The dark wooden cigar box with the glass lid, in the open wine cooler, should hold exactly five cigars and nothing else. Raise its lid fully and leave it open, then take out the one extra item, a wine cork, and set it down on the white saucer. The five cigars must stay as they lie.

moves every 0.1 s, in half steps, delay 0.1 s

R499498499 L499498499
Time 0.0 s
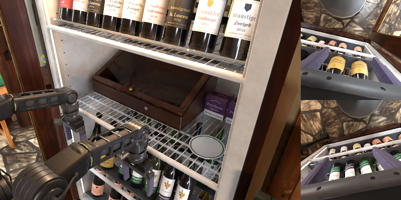C530 R486688400500600500423500563110e435608334 L410688463500600500423500563110e355608400

R499494499 L499494499
R499480499e500482500 L499480499e500482500
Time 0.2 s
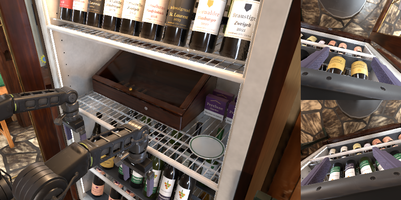C530 R486688400500600500423500563110e435608334 L410688463500600500423500563110e355608400

R497464497e500464500 L499464499e500464500
R497452497e500456497 L497452497e499456499
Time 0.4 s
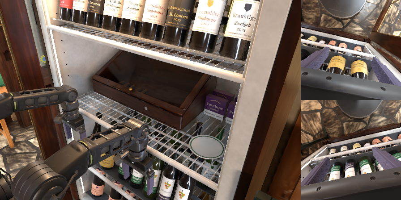C530 R487685400500600500423500563110e435607334 L410685463500600500423500563110e355607400

R499448499e501458499 L497448497e497458500
R499452499e500460500 L499452499e499460501
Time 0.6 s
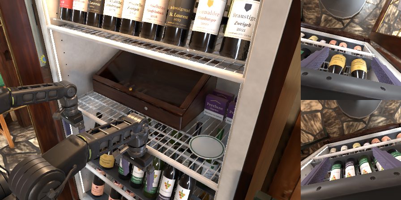C530 R486679400500600500423500563110e435602334 L410679463500600500423500563110e354602400

R499460499e499460501 L499460499e500460500
R499468499e499460501 L499466499e501460499
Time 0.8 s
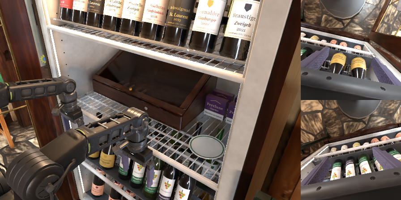C530 R486674400500600500423500563110e436598334 L410674463500600500423500563110e354598400

R499480499e500468503 L499480499e503468500
hold
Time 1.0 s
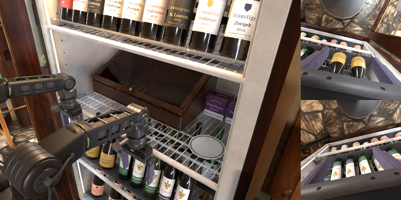C530 R486671400500600500423500563110e435593334 L410671463500600500423500563110e354593400

hold
hold
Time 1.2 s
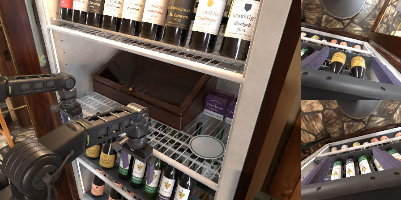C530 R486671400499600500423500563110e435591334 L410671463500600500423500563110e355591400

hold
L500494497501500499492
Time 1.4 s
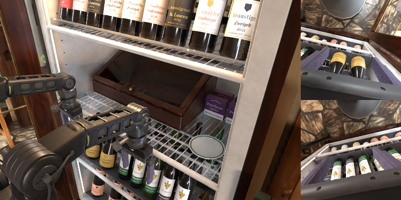C530 R486671400500600500423500563110e435591334 L410671463500600500423500563110e355591400

L509474492509498495500
L520452486517498486481e464496468
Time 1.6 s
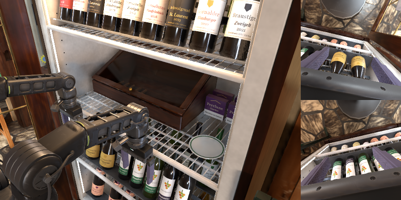C530 R486671400500600500423500563110e435591334 L410670463501600501422500563110e354591400

L528432480525498482500
L532420478528496480480e494500409
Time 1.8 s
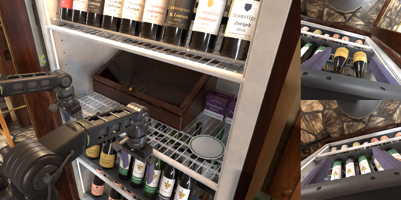C530 R486671400500600500423500563110e435591334 L413664462507599509422500562096e350591397

L536416477529496478500e519508389
L540414481529498478487e532516388
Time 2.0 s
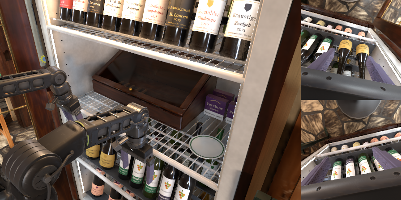C530 R486671400499600500423500563110e435591334 L417655459515597520421499561081e349591387

L547416486529498478500e527520412
L554420493529496478486e529522429
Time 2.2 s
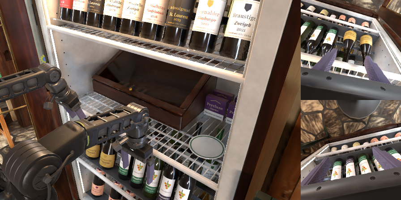C530 R486671400500600500423500563110e435591334 L422645457522592531420499560070e353593374

L565426505529496478500e533518450
L577430518529496478488
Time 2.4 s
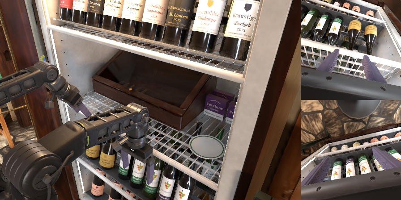C530 R486671400500600500423500563110e435592334 L428637457529586541419499559058e356595366

L585438530528498480500
L589446537526498481492
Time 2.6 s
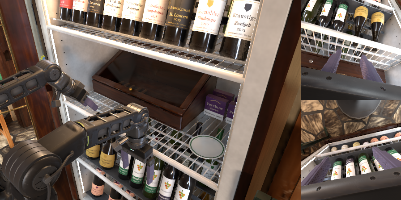C530 R486671400500600500423500563110e435591334 L437629460534579551418499557049e360596363

L593452541523498481500e546504517
L593458541522498482495e549504520
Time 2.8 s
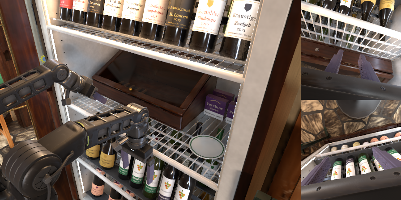C530 R486671400500600500423500563110e435591334 L448624464539572558417499556042e365597364

L579464538520498484500e548508516
L560472529516500488500e539508510
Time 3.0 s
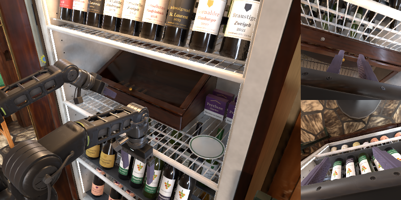C530 R487671400500600500423500563110e435591334 L458620469542565564417499555036e371597366

L532482514509500492500
hold
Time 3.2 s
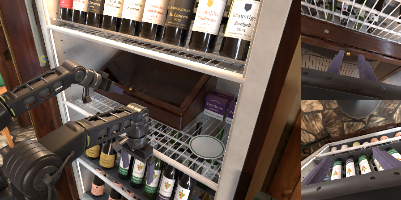C530 R487671400500600500423500563110e435591334 L464617472544560567417499555036e376599368

hold
hold
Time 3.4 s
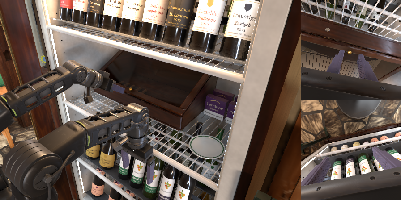C530 R487671400500600500423500563110e435591334 L464617472544559567417500555036e377599368

hold
hold
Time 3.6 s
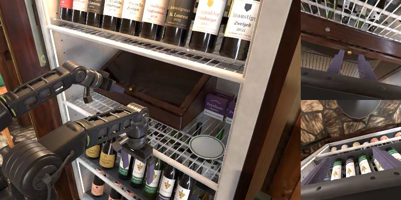C530 R487671400500600500423500563110e435591334 L464617472545559567417500555036e376599368

L494498500
hold
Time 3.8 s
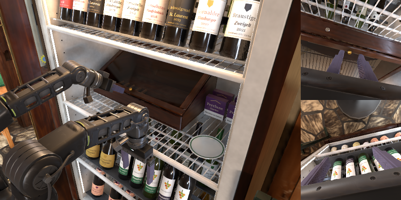C530 R487671400500600500423500563110e435591334 L464617472545559567417500555036e376599368

hold
hold
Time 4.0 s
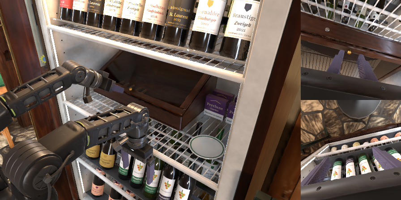C530 R487671400500600500423500563110e435591334 L464617472545559567417500555036e376599368

L504502510509502495500
L513508523517504486500
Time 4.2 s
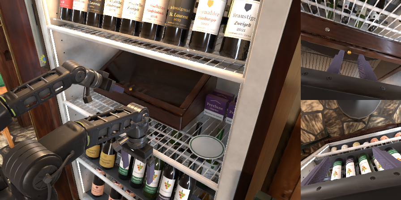C530 R487671400500600500423500563110e435591334 L464617472545558568417500555036e376599368

L520512530523506481500
L524512532528508480500
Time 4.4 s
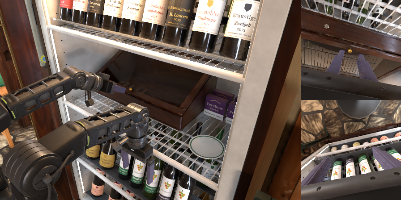C530 R487671400500600500423500563110e435591334 L466618475550550571418501557036e376599366

L524512535529508478500
L524514538529506478500
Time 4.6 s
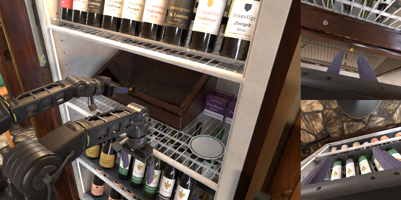C530 R487671400500600500423500563110e435591334 L469620479555538574420501560036e375599366

L524514538525506482500
L526514536517504486500
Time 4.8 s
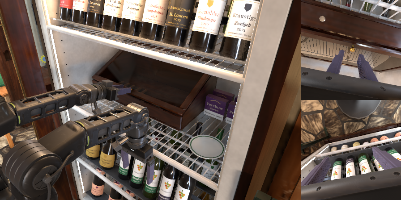C530 R486671400500600500423500563110e435591334 L472622483559526576421500561036e376599367

L522514532510502493500
L518512525
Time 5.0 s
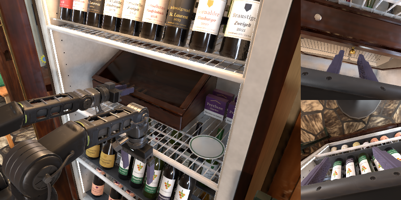C530 R487671400500600500423500563110e435591334 L475623488561520577422500562036e378598371

L509506513
hold
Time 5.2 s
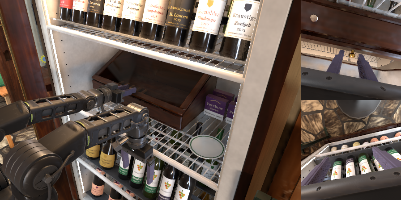C530 R487671400500600500423500563110e435591334 L477625490561519577422499562036e381599374

R497498497
L497498500500500497464
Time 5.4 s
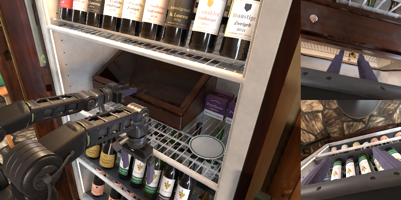C530 R487671400500600500423500563110e435591334 L477625490561519577422499562036e381599374

hold
L497500500500500500500
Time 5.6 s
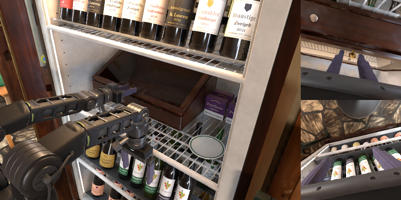C530 R487671400500600500423500563110e436591334 L478625490561518577422500562036e381599375

hold
hold
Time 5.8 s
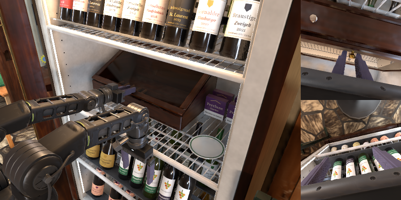C530 R487671400500600500423500563110e436591334 L477625491561519577422500562019e381599375

hold
hold
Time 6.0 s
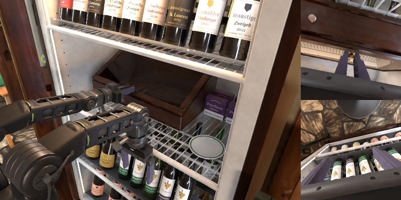C530 R486671400500600500423500563110e436591334 L477625491561519577422500562016e381599375

hold
L497484491501500499500
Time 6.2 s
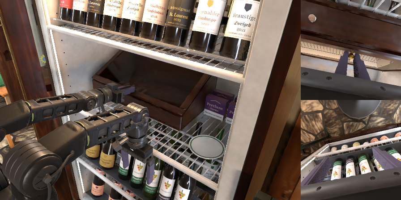C530 R486671400500600500423500563110e436591334 L477625491561519577422500562016e381599375

L493468487503500497500
L489440483506502495500
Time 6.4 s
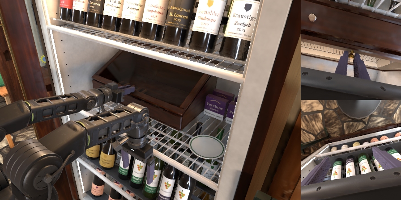C530 R487671400499600500423500563110e436591334 L477624491561519577422500562016e381599374

L489424480510502493500
L489414480512500492500
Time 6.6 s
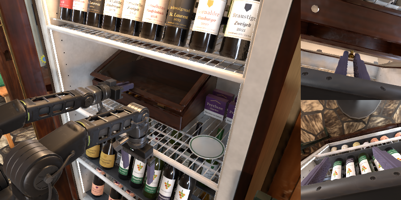C530 R487671400499600500423500563110e436591334 L476617489561517577422500562016e379598373

L492408483512500489500
L495410486512502489500
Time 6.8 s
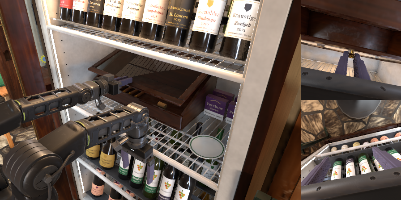C530 R487671400499600500423500563110e436591334 L475609488561512578421500562016e377598370

L496418490512502492500
L499434493509502495500
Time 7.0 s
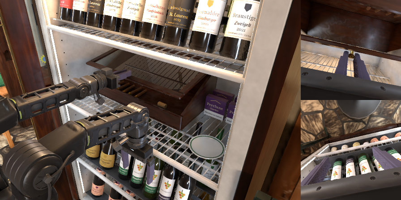C530 R486671400500600500423500563110e436591334 L474601487562508578422500562016e376598370

L500454494506502495514
L500472494
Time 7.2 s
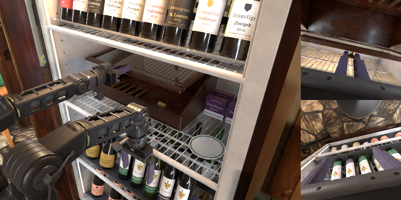C530 R486671400500600500423500563110e436591334 L474595487562506578422500562016e376598370

hold
hold
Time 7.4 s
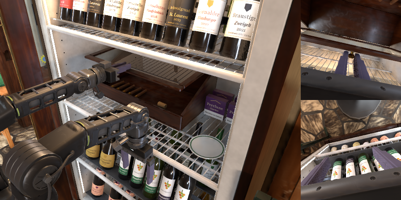C530 R486671400500600500423500563110e436591334 L474593486563504578422500563021e376598370

hold
hold
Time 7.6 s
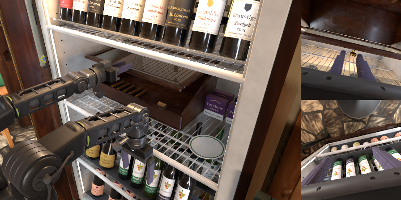C530 R487671400500600500423500563110e436591334 L474592486563504578422500563030e375598370

R497494500501500499496 L496500498
R499470501509500492500 L486498485
